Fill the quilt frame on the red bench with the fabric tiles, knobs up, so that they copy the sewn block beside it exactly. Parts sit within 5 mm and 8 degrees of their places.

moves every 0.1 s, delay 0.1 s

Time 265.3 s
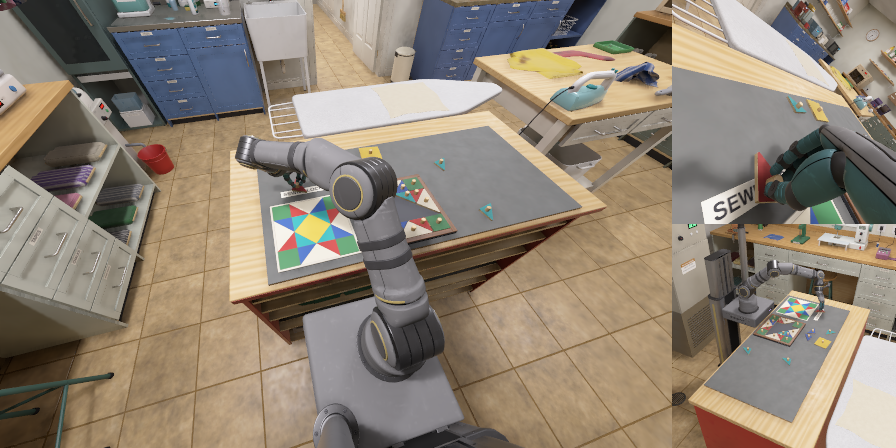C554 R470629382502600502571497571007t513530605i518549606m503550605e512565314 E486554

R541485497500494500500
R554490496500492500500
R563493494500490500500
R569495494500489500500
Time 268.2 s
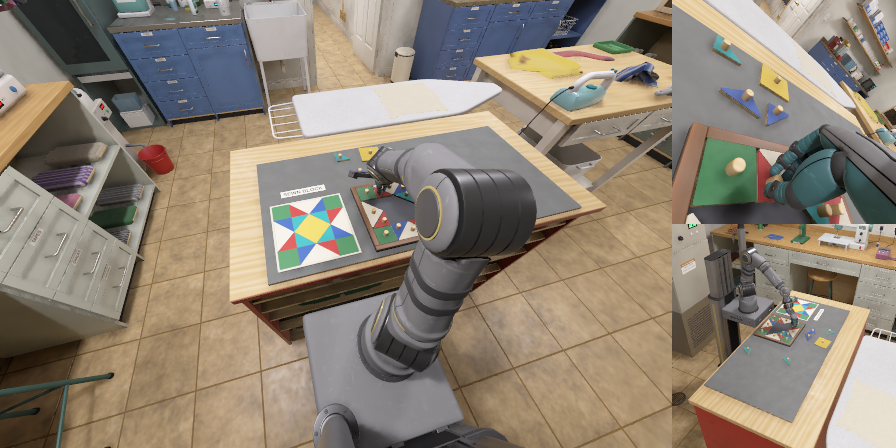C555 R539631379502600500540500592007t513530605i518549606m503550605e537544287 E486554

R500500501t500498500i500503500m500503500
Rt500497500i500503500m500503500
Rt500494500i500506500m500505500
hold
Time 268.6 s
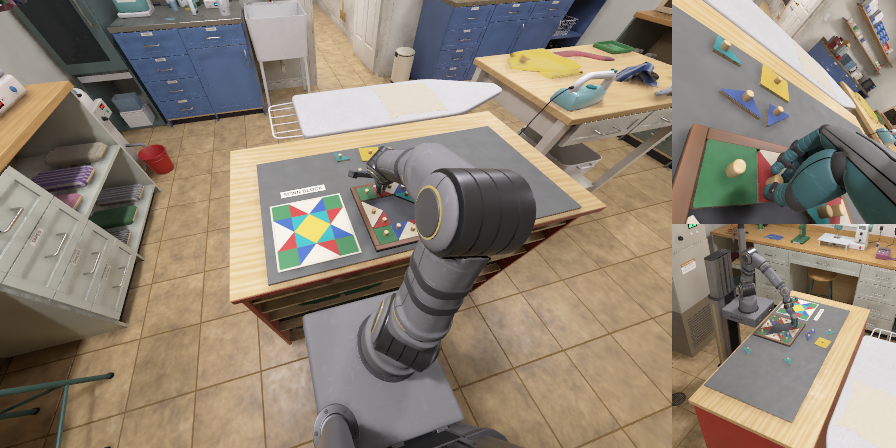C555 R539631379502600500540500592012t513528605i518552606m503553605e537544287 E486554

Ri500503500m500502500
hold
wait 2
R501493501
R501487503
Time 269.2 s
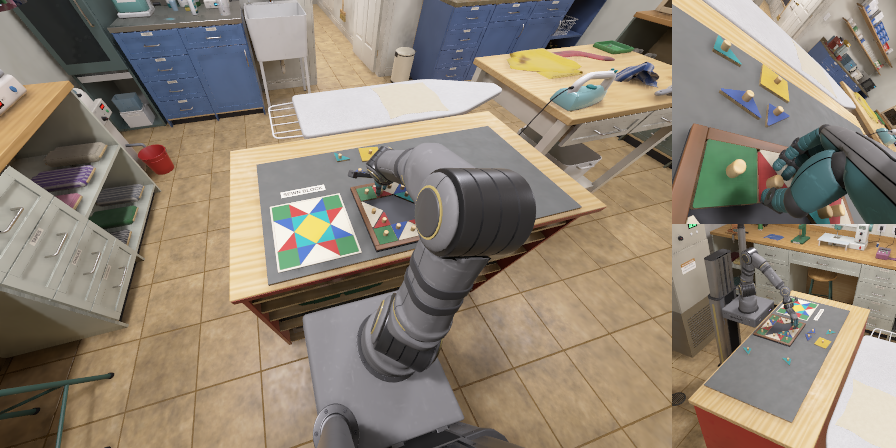C555 R539631379502600500540500592021t513523605i518556606m503556605e537544287 E486554

R501483506500502500500
R501484511500505500500
R501488518500509500500
R500492526501512500500e510508524
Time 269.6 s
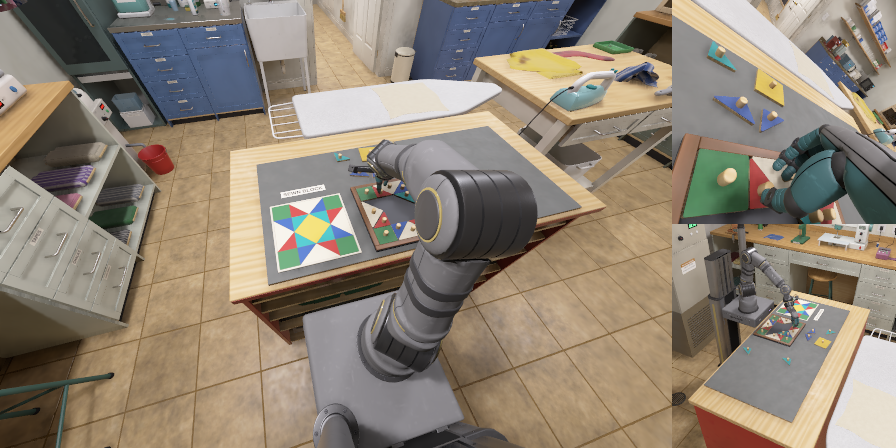C555 R539627381502600500541500591021t513523605i518556606m503556605e537543287 E486554

R500495534501516500500
R500497540501519500500
R500499544502521500500
R500500545502522500500
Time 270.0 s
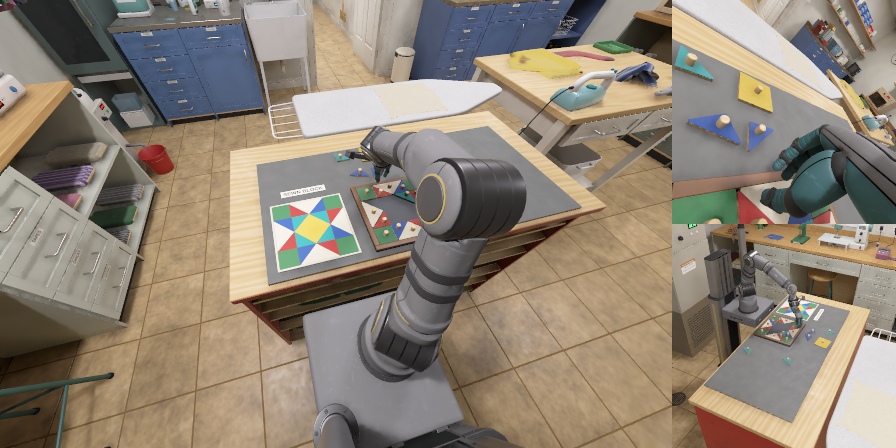C555 R539624390501600500555499584021t513523605i518556606m503556605e540547296 E486554

R501502543502521500500
R500502540502519500500
R501503533501515500500
R500502525501512500500
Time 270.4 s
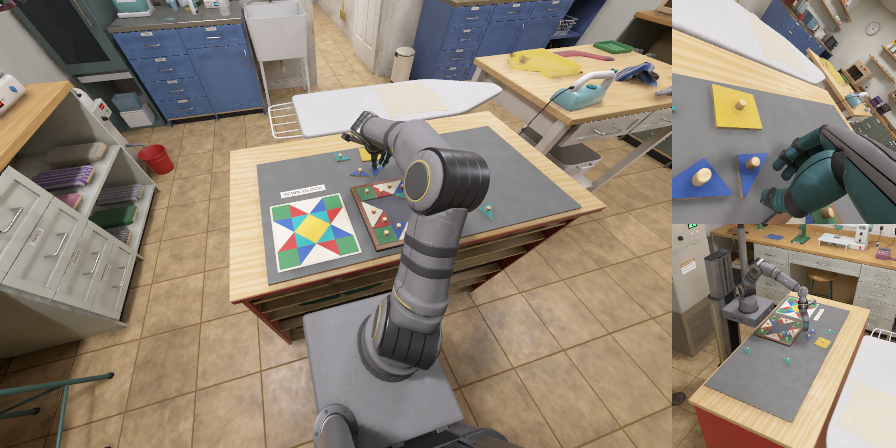C554 R538626401501600501573498569021t513523605i518556606m503556605e538556308 E486554

R500502515
hold
hold
hold
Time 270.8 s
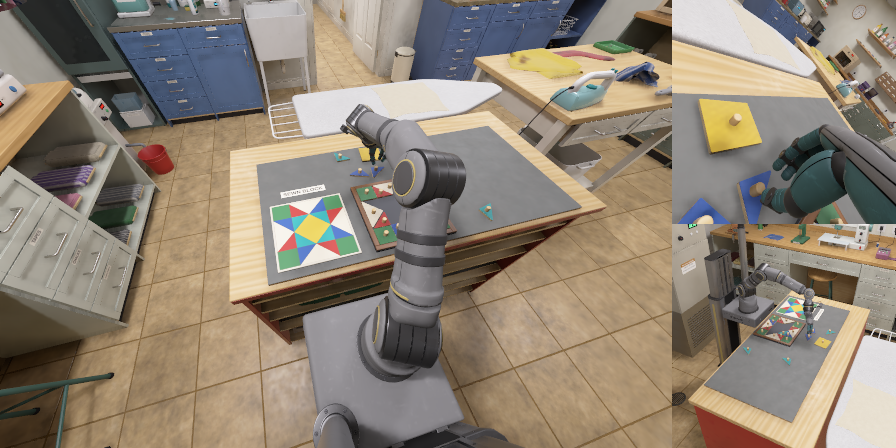C554 R538627408502600501579498561021t513523605i518556606m503556605e537562315 E486554

hold
R500506500
R500512501
R500518501
R500519500t500502500i499499500
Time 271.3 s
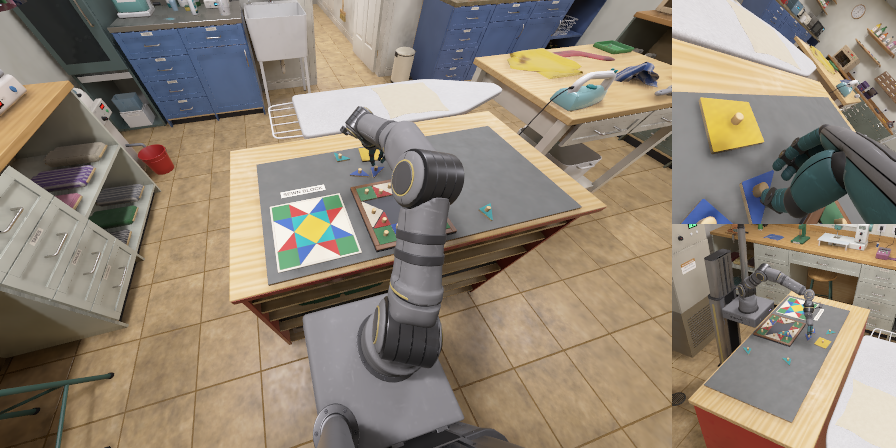C554 R537629408502600502579498561021t513523605i518556606m503556605e537562315 E486554

R500516500i499498500m500498500
R500511500
hold
hold
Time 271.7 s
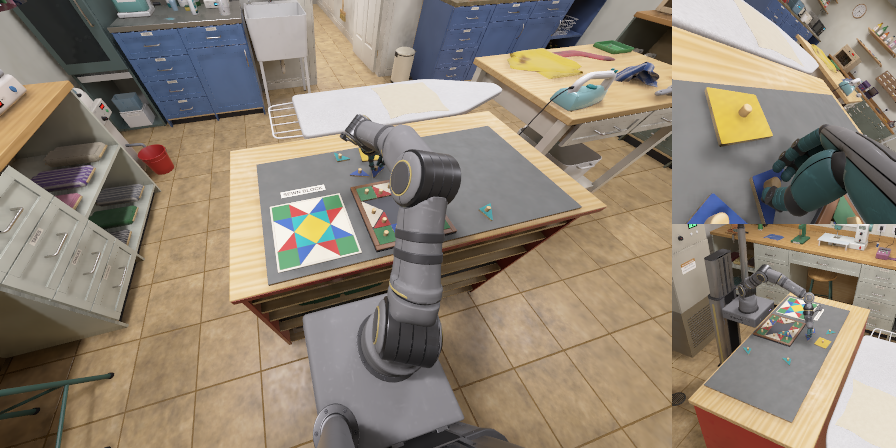C554 R537634408502600502579498561017t513525605i517555606m503554605e537564316 E486554

hold
Rt500504500i500496500m500497500
Rt500506500i500494500m500495500
Ri500494500m500495500
Rt500506500i500494500m500495500
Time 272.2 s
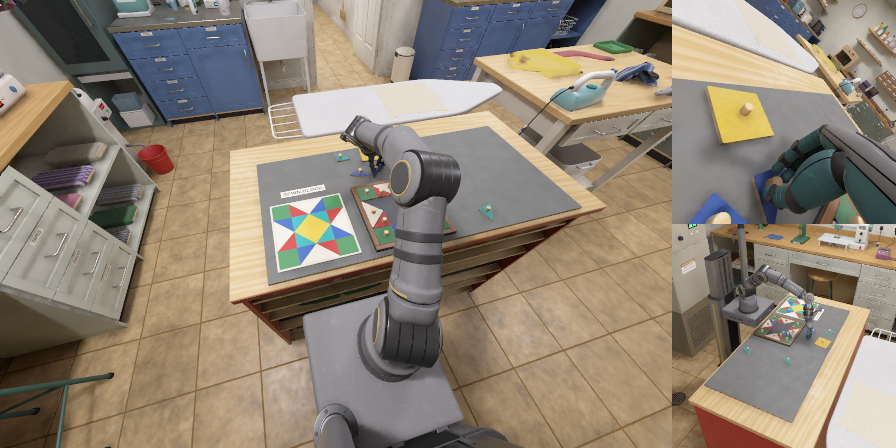C554 R537634408502600502579498561012t513528605i517551606m503552605e536564317 E486554

Rt500501500i500498500m500494500
Rt500503499i500497499m500499500
R501499500m501500499
R500491500
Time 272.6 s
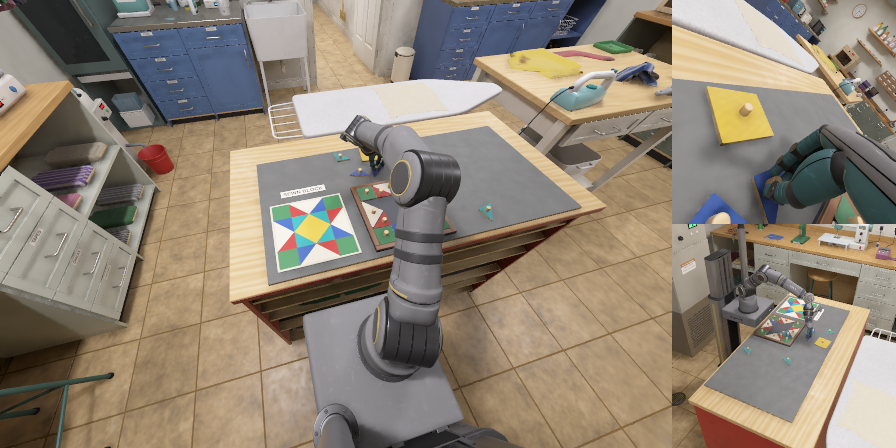C554 R537634408502600502579498561007t513529605i517548606m503548606e536564317 E486554

R501482499
R502474497500498499500
R504472495500495499500
R507477490500490500500
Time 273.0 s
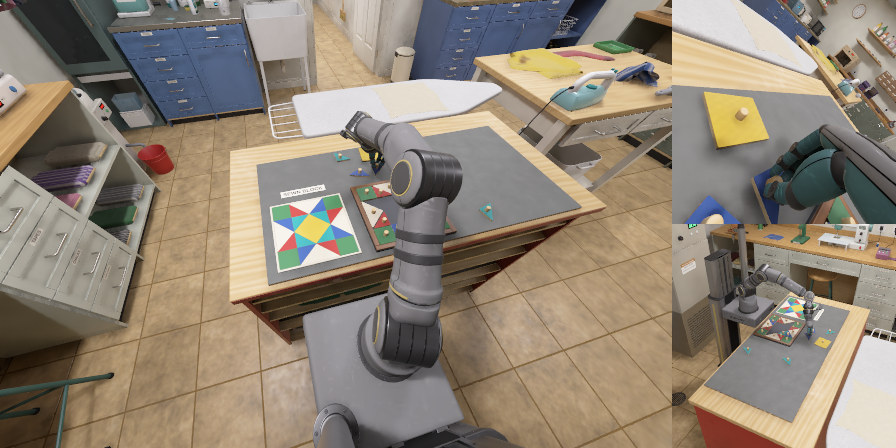C554 R538630408502600502579498561007t513529605i518548606m504550606e536563315 E486554

R510485486500486500500
R513491480500481500500
R515495477500478500500e515478466
R516497475500475500500
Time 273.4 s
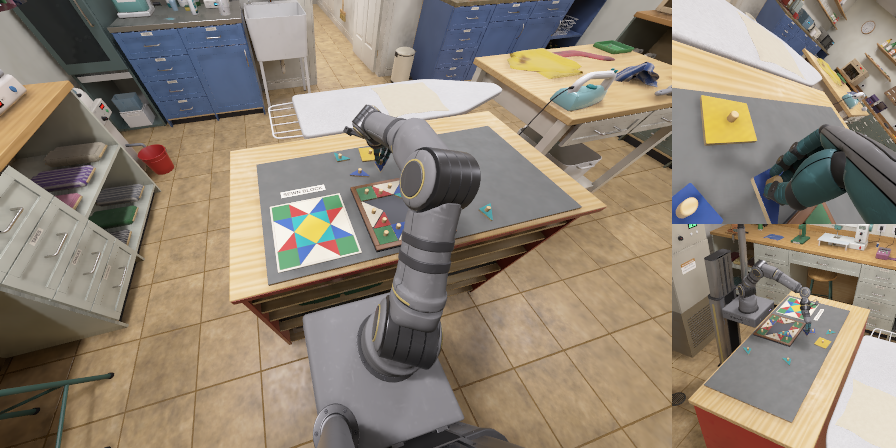C554 R540624404502600502571497571007t513529605i518548606m504550606e539557309 E486554

R517498474500474500500
R517498474500474500500
R518498474500474500500
R518499474500474500500
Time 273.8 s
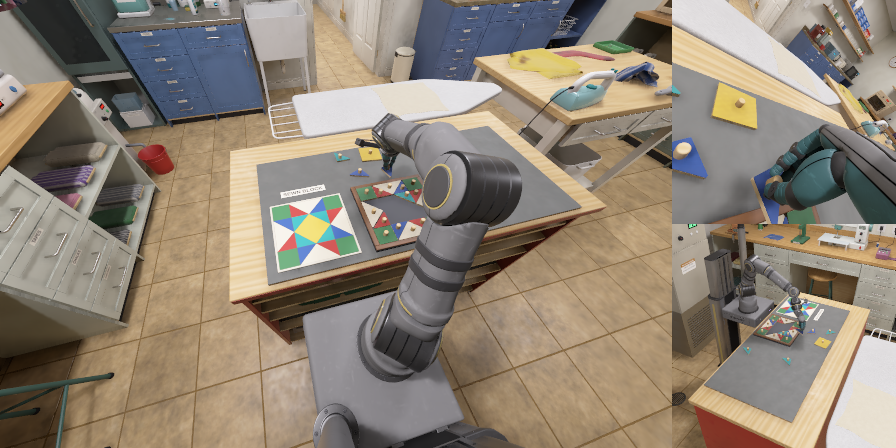C554 R545624396501600502549497587007t513529605i518548606m504550606e543551297 E486554

R518499474500474500500
R518500474500474500500
R518500474500474499500
R518501474500474499500
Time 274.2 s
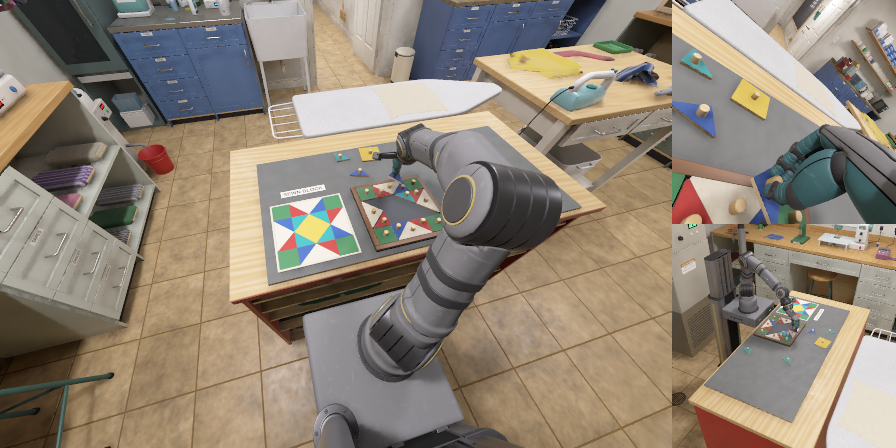C555 R552622390500600503522497597007t513529605i518548606m504550606e547546290 E486554

R518500474500474499500e533505475
R518500475500474500500e541510474
R519499475500473500500e546514473
R519499474500473500500e547518473
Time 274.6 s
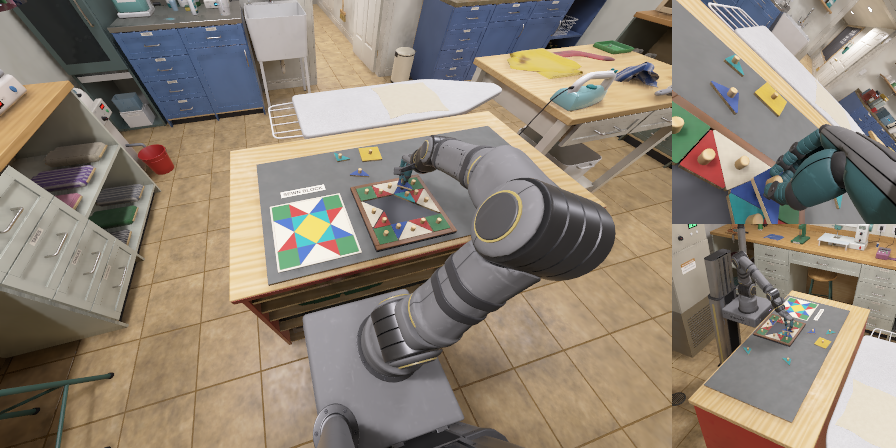C555 R557622382500600502495498600007t513529605i518548606m504550606e555546282 E486554

R518499474500473500500
R518500474500474500500
R518501474500474500500
R518502474500474500500
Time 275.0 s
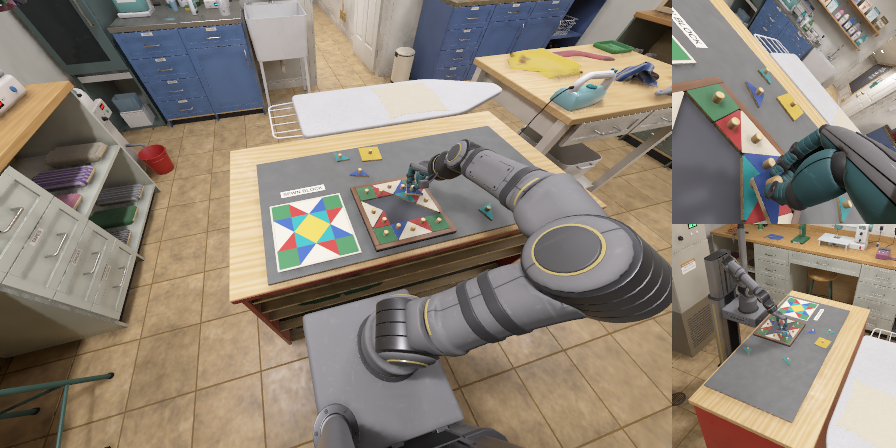C555 R562622374499600503466497594007t513529605i518548606m504550606e569552274 E486554

R518502474500474500500
R516502476500475500500
R515502478500477500500
R512502482499481500500
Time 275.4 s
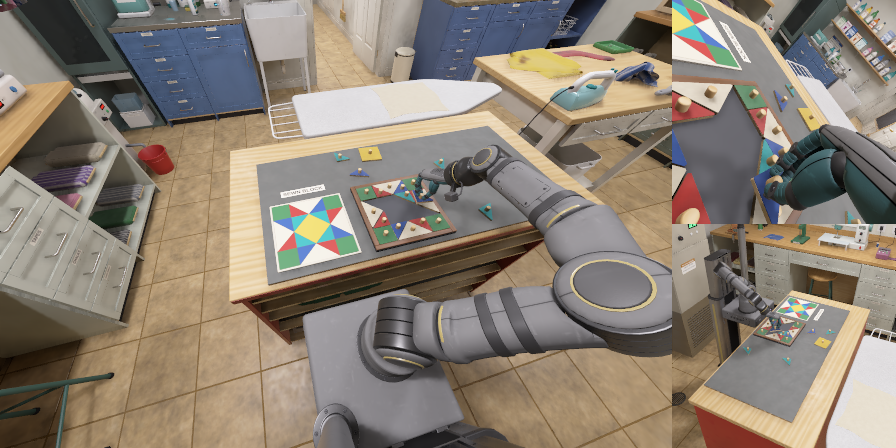C555 R568623365498600503442497581007t513529605i518548606m504550606e580560269 E486554

R509501486499486500500
R505501492499491500500
hold
hold
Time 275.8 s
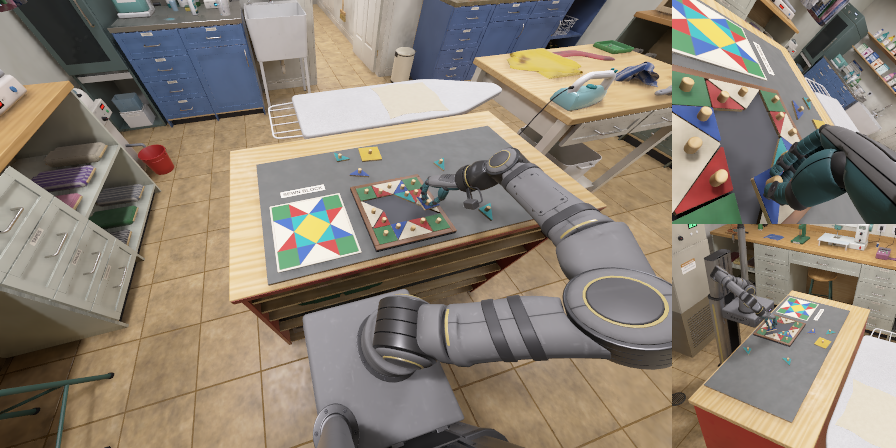C555 R571623360498600502428497570007t513529605i518548606m504550606e584565267 E486554

hold
hold
R500506500498506500500
R500513500497512500500
R499518500497512500500
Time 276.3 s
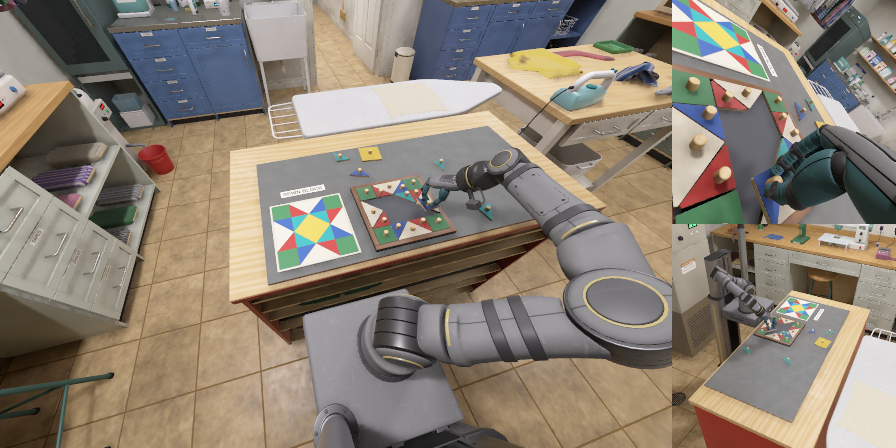C555 R571624360498600502428497569007t513529605i518548606m504550606e584565267 E486554

R499518500
R502514500
R504510500
R505506500
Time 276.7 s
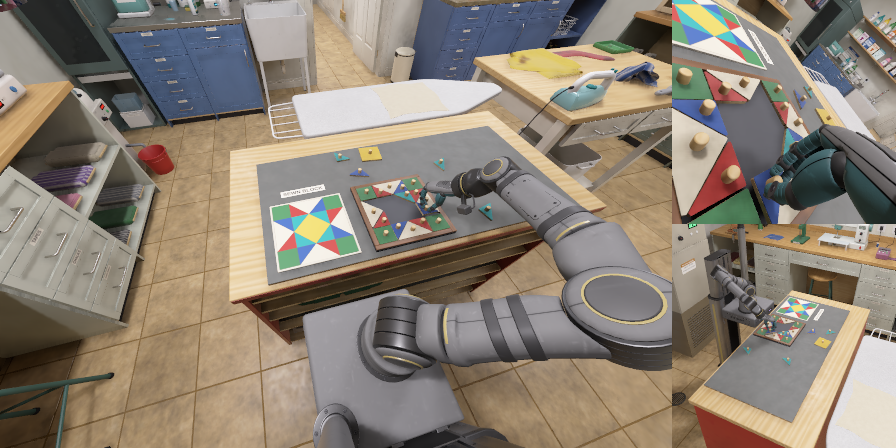C555 R571629360498600499435499576007t513529605i518548606m504550606e583564267 E486554

R504503500t501503499i500499499
Rt500501500i500499500
R501501500t500499500i500501500m500501500
Rt500498500i500501500m500502500
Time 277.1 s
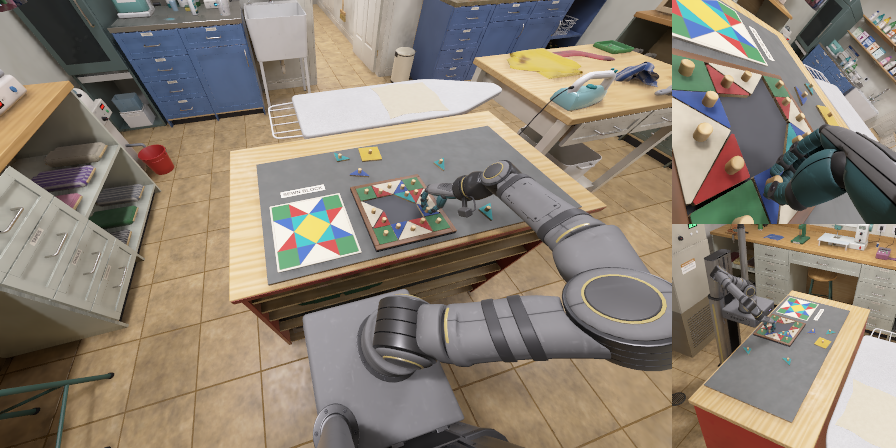C555 R573630359498600499435499576008t513529605i518549606m504550606e584565267 E486554

Rt500498500i500502500m500503500
Rt500497500i500503500m500503500
Rt500495500i500506500m500505500
Ri500506500
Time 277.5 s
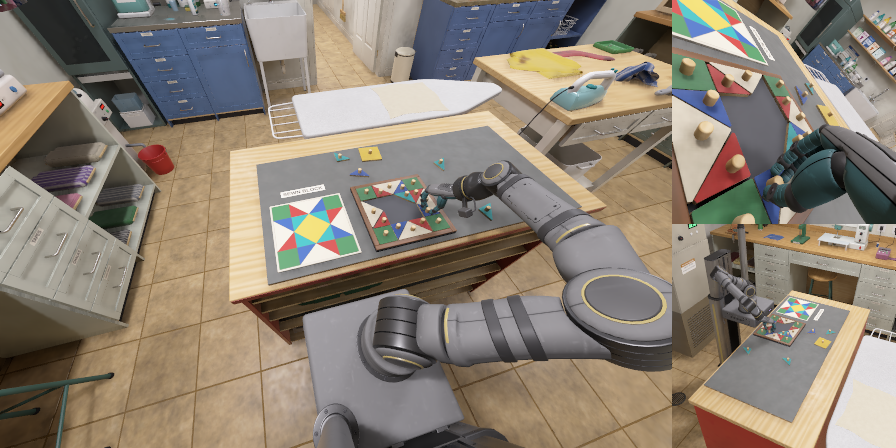C555 R573631359498600499435499576012t513527605i518551606m504552606e584565267 E486554

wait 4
Rt500500499
Ri500499499
hold
hold
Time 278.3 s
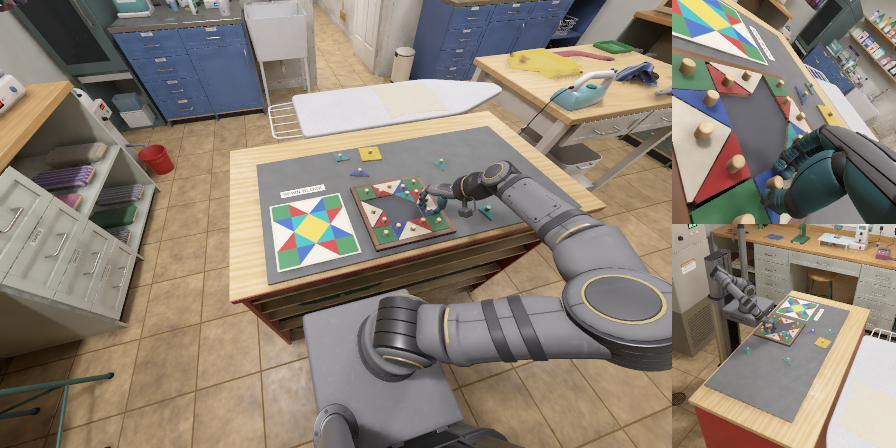C555 R573631359498600499435499576021t513523604i518556605m504556606e584565267 E486554

hold
R500493501
R500487501
R503483501500502500500
R507484501500505500500
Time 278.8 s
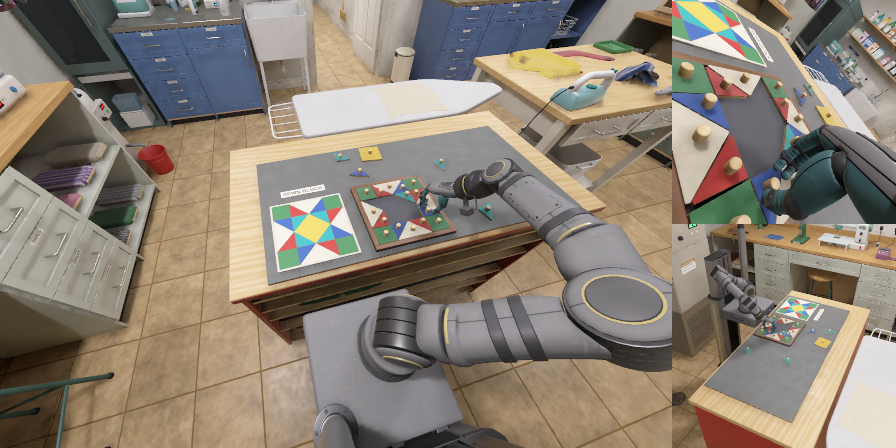C555 R573628359498600499435499576021t513522604i518556605m504556606e583564266 E486554

R514488502500510500500
R520492502501514500500
R527494503501518500500
R533496503501521500500
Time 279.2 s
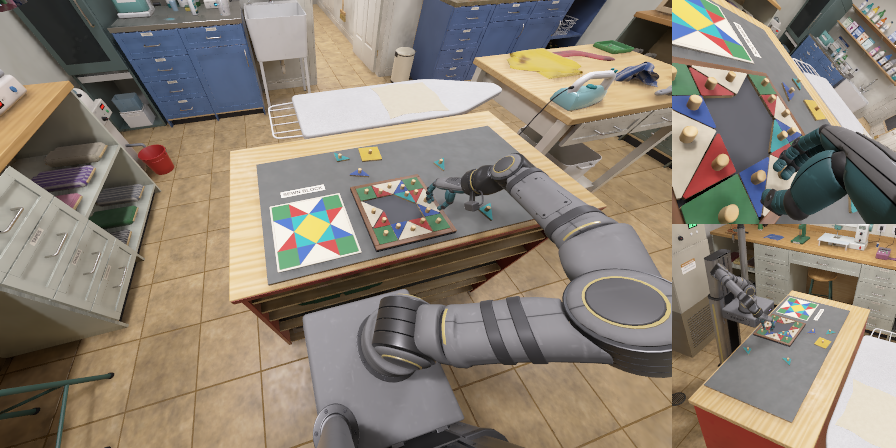C555 R577625360498600500443499582021t513522604i518556605m504556606e581562265 E486554

R536497503500523500500
R538497503500524499500
R538498503500525499500
R538498503501525499500
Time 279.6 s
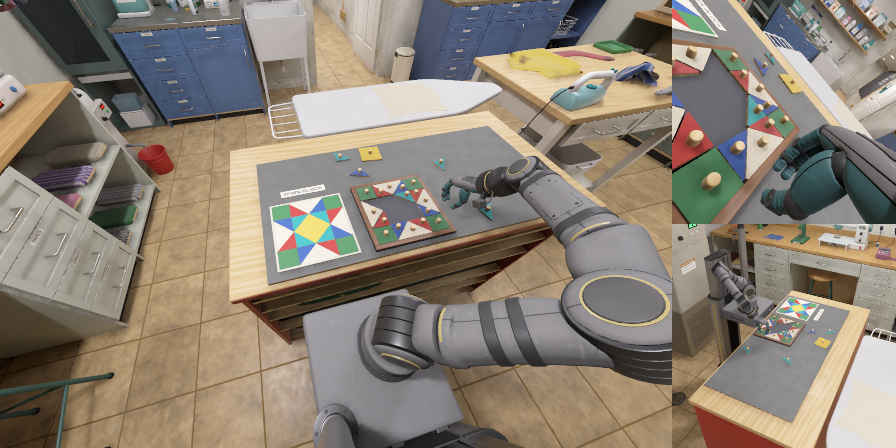C555 R588624360498600500465499594021t512522604i518556605m504556606e579560264 E486554

R537499503501525499500
R537500504501525499500
R537501504500525499500
R538502504500525499500
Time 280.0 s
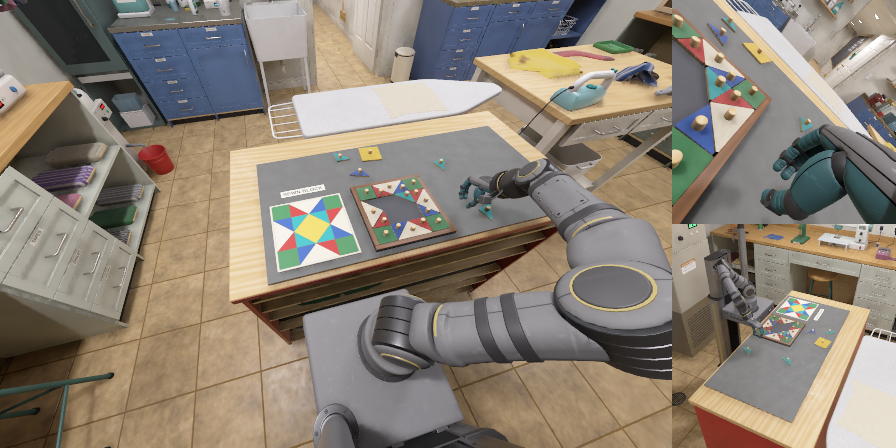C555 R600624361499600502492498600021t512522604i518556605m504556606e576557265 E486554

R538502503501524499500
R537502503501524499500
R535502503501523499500
R532502503501521499500
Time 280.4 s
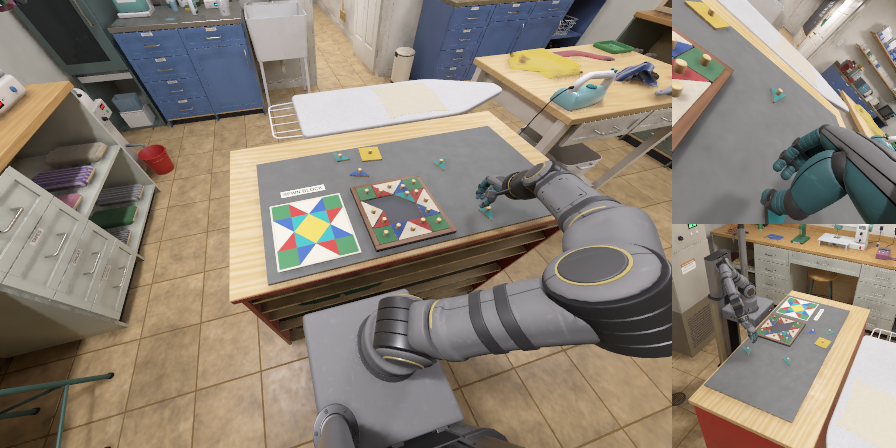C555 R612624362500600502518498598021t512522604i518556605m504556606e573555269 E486554

R526502503501518499500
R520501502500514499500
R513501501
hold
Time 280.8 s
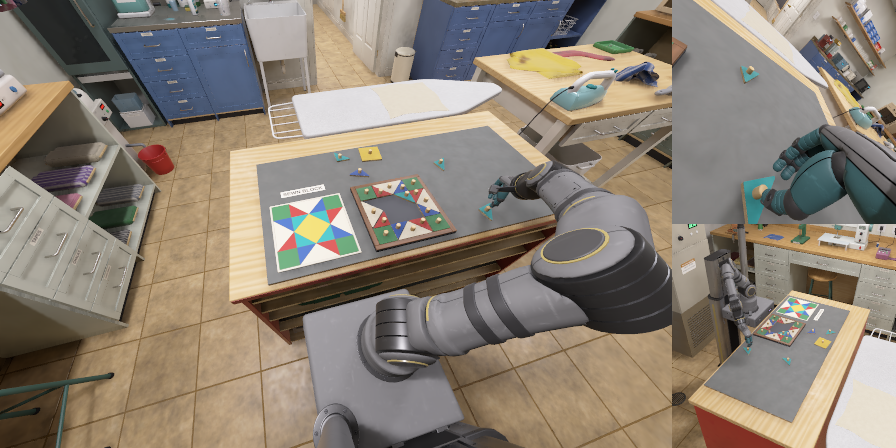C555 R620625363501600503536497593021t512522604i518556605m504556606e572554274 E486554

R502500501
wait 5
R499500501
hold
hold
R498507500
